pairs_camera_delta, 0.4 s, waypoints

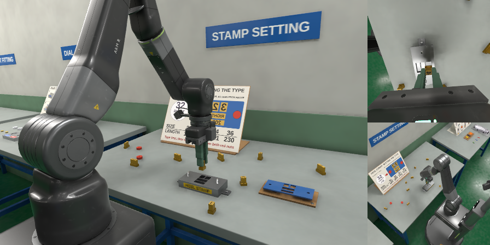R 59 123 776, 6 97 25, 55 -23 80, 15. Base. Camera 392, -5 -97 -24

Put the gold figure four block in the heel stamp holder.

position x=+0 y=+5 z=+1 grip=-15 | base forward=+0 left=+0 turn_left=+0.0
